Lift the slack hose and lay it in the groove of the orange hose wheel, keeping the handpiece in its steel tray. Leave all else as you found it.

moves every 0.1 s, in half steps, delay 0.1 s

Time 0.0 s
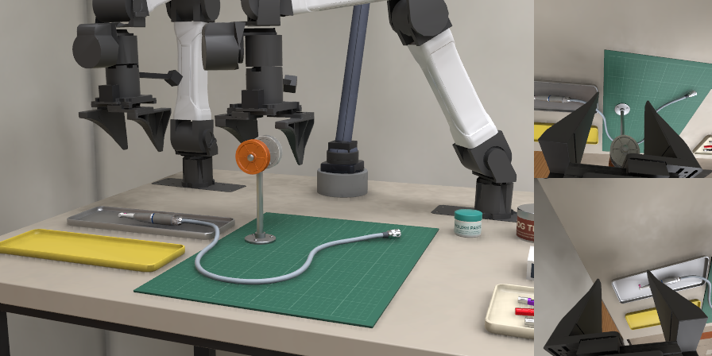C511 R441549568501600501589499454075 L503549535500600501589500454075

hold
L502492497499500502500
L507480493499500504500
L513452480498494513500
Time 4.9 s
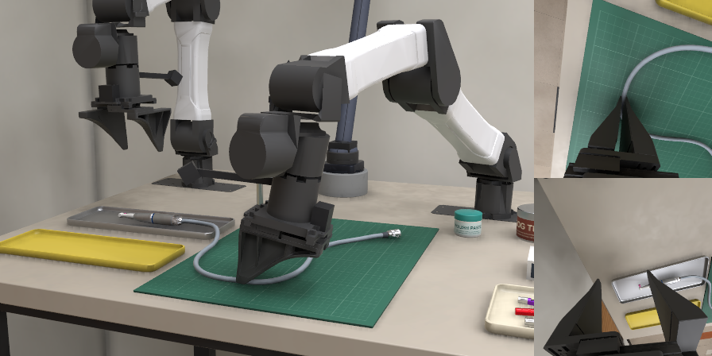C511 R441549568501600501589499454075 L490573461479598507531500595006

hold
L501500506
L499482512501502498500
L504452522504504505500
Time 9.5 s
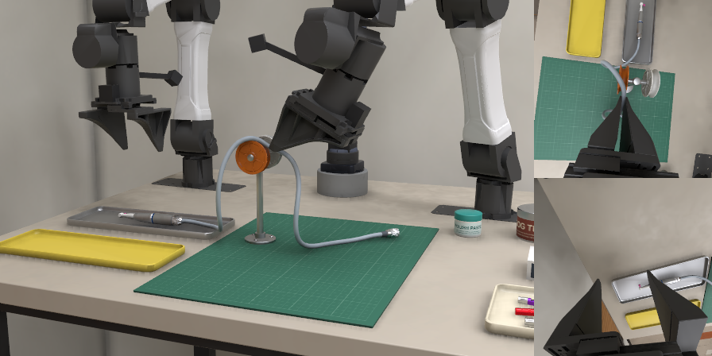C511 R441549568501600501589499454075 L500538501455586525546499589006

hold
hold
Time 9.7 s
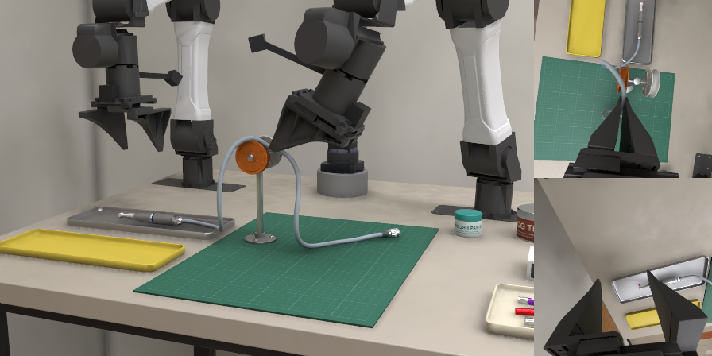C511 R441549568501600501589499454075 L500538501455586525546499589006

hold
L502488501499510502500
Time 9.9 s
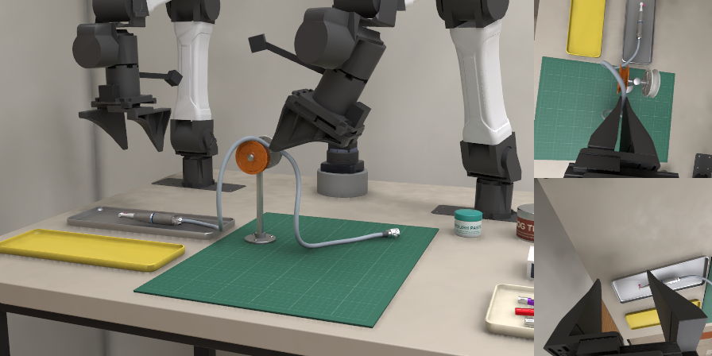C511 R441549568501600501589499454075 L500538501455586525546499589006

L500482500499520502500
L496476499501530503500
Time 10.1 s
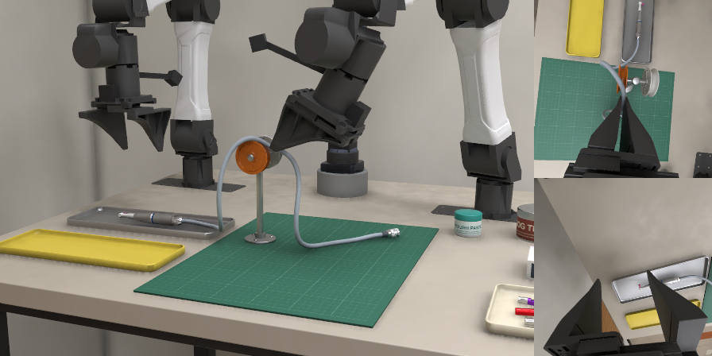C511 R441549568501600501589499454075 L501536501456586526550499586006

L489478498501536503500
L489484495501538503500
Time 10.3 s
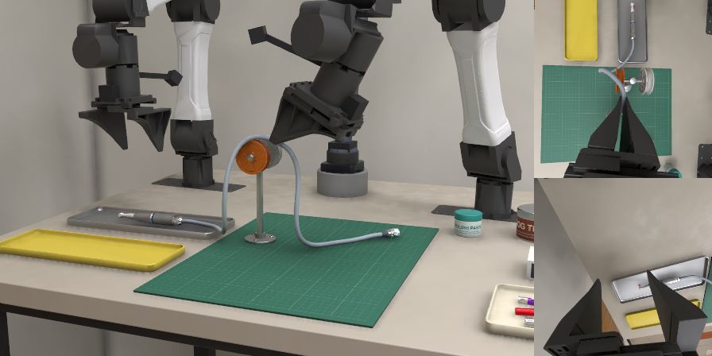C511 R441549568501600501589499454075 L500534501458586530559501581006

L490488493499538504500
L495500489497534508500
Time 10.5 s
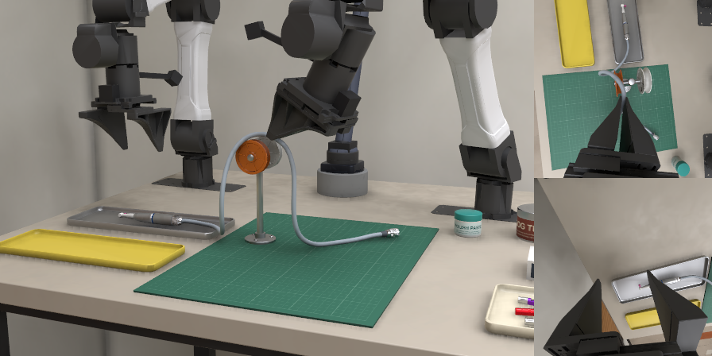C511 R441549568501600501589499454075 L499533501461586533566501576006

L502514487494530508500
L507526486497522505500
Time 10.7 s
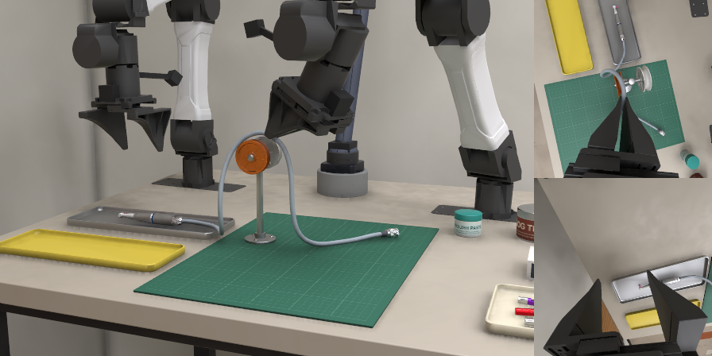C511 R441549568501600501589499454075 L499534500463586536574505567006

L511532488502514501500
L511530491504508498500
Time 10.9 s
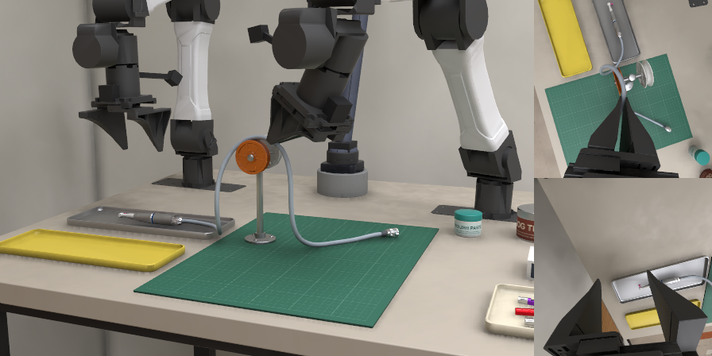C511 R441549568501600501589499454075 L500535499464586537577506564006

L509522494
L507516497
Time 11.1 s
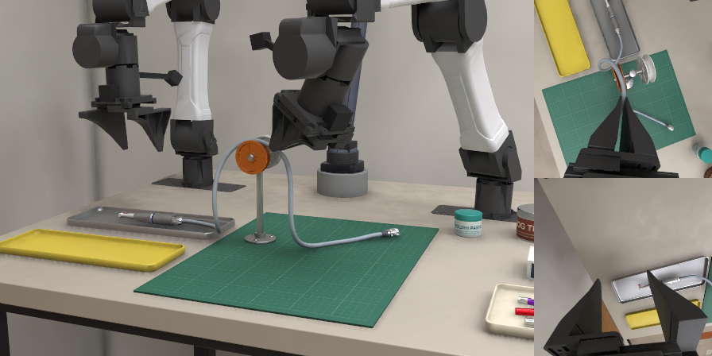C511 R441549568501600501589499454075 L500537498464586538578505562006

hold
hold
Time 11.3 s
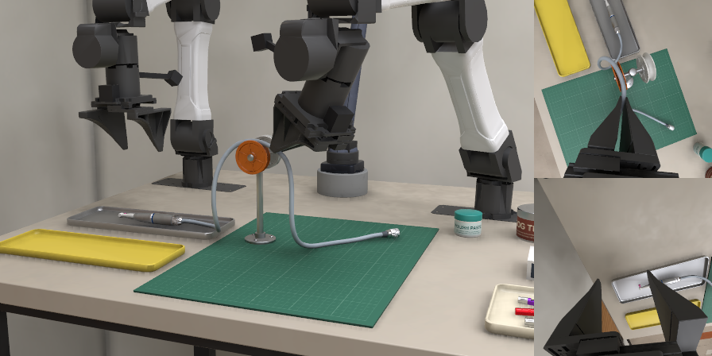C511 R441549568501600501589499454075 L501538498465586538579505562006

hold
hold
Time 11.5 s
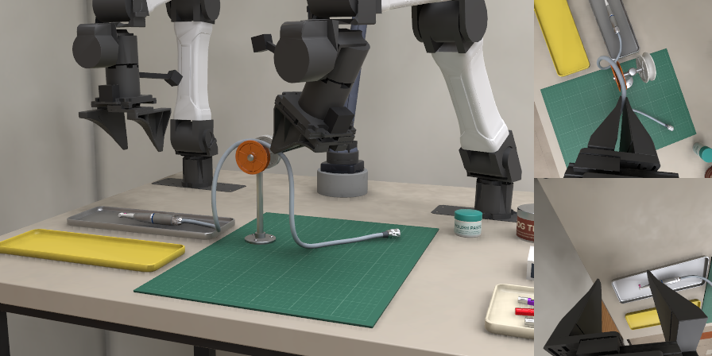C511 R441549568501600501589499454075 L501538498465586538579505562006

hold
hold
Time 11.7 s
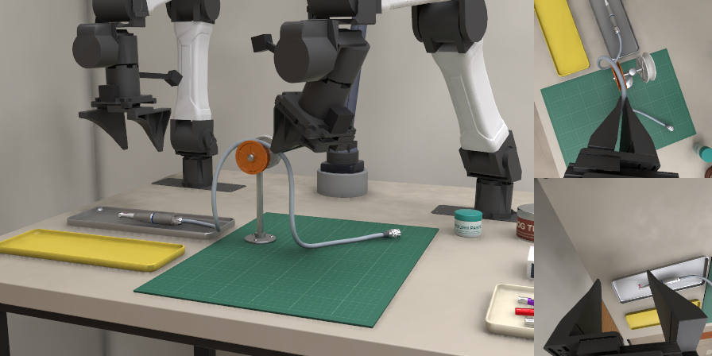C511 R441549568501600501589499454075 L501538498465586538579505562006

L503510499504500498517
hold
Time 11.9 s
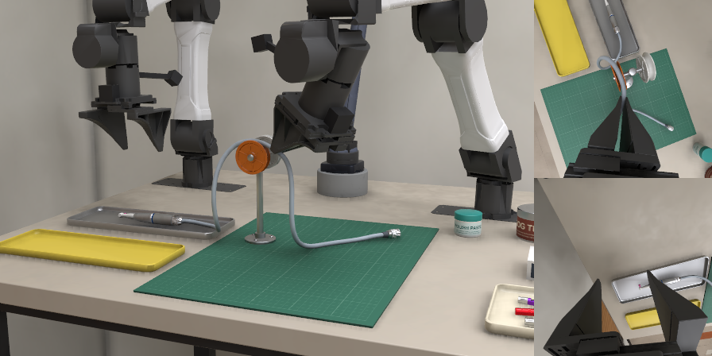C511 R441549568501600501589499454075 L501538498465586538579505562006

hold
hold
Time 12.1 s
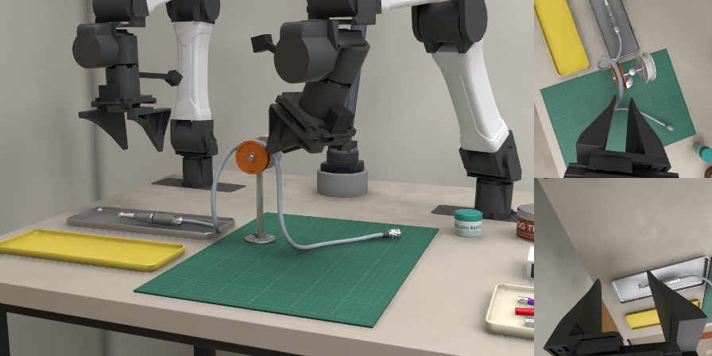C511 R441549568501600501589499454075 L501538498465586538579505562023

L504508498503500499509
L513496494500498500500
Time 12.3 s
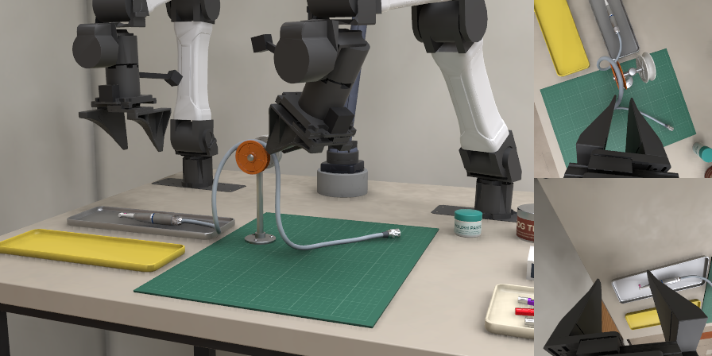C511 R441549568501600501589499454075 L501538498465586538579505562032

L526480491498496503522
L552458480494492508500
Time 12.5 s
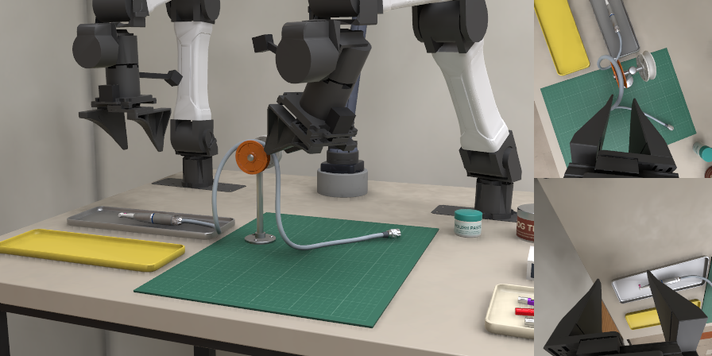C511 R441549568501600501589499454075 L502538497464586537578505563053

L577438472490488515516
L593432466487488516500
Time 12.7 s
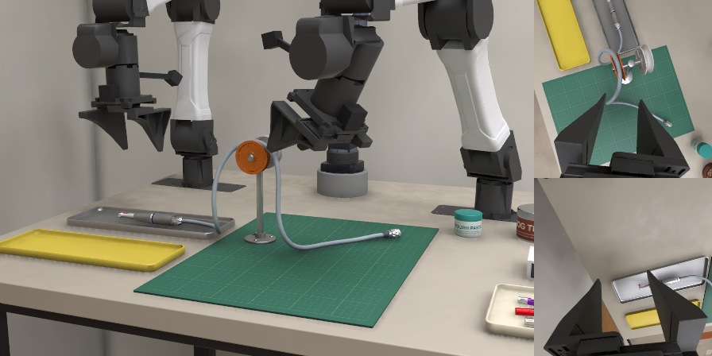C511 R441549568501600501589499454075 L508534494461585534576509565069

L594442467486488514506
L579462476489492509500
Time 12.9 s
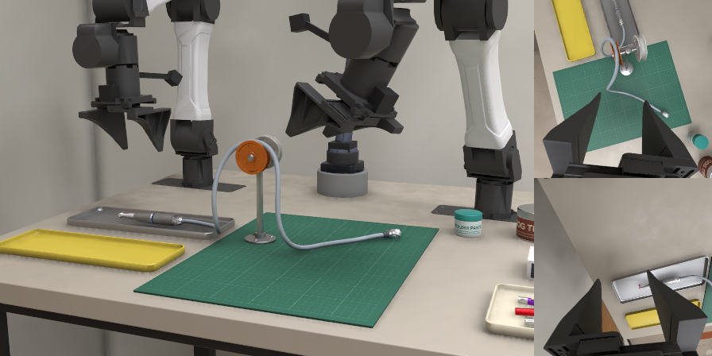C511 R441549568501600501589499454075 L516529490456585528573515567075

L559480484493494507500
L536490493
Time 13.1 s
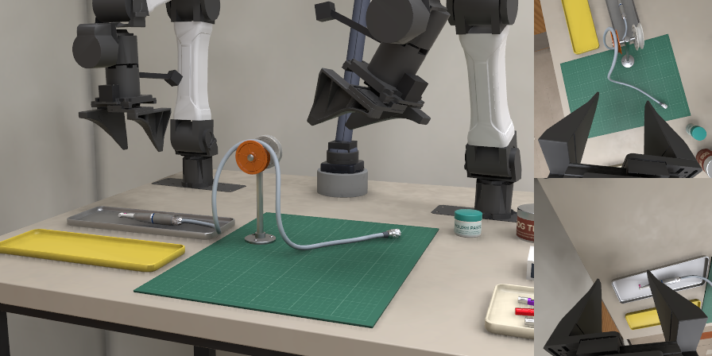C511 R441549568501600501589499454075 L521527488454585525571518568075

hold
hold
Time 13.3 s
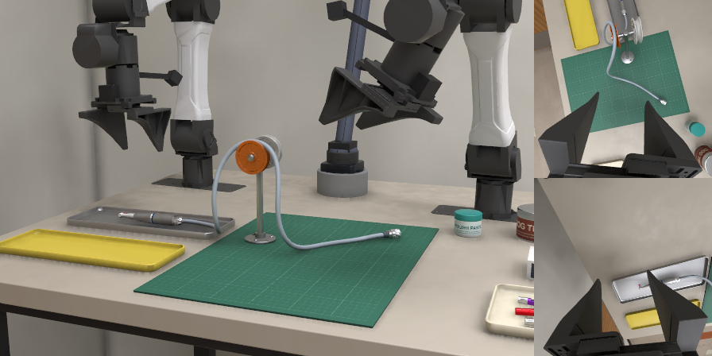C511 R441549568501600501589499454075 L523527488454585525571518568075

hold
hold
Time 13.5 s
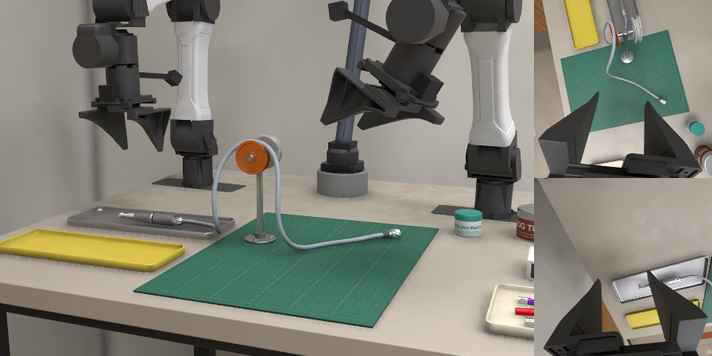C511 R441549568501600501589499454075 L523527488454585525570518569075

hold
hold
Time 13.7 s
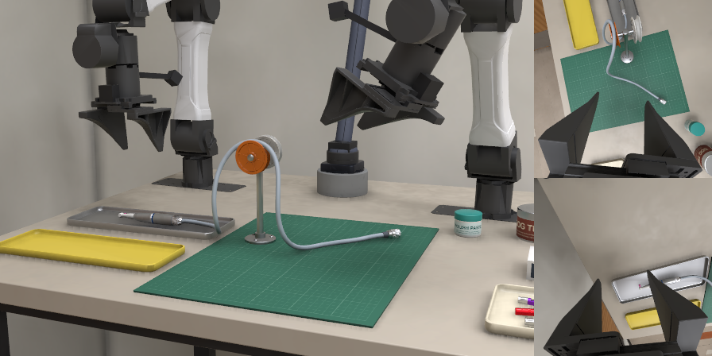C511 R441549568501600501589499454075 L523527488454585525570518569075

hold
hold
